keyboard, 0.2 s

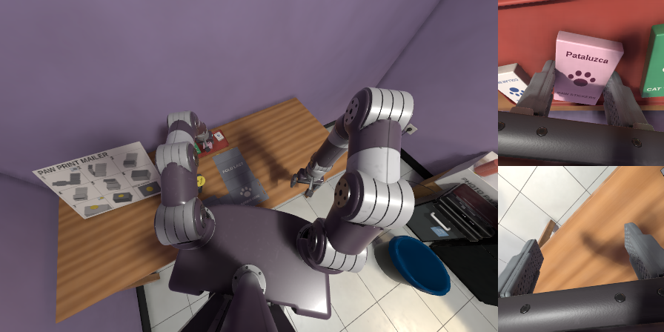R 255 729 289, 0 100 0, -99 0 15, 94. L -263 852 632, -6 94 33, -99 0 -17, 55. Base. Camera 1592, 0 88 48, 100 0 0

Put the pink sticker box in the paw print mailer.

L> x10
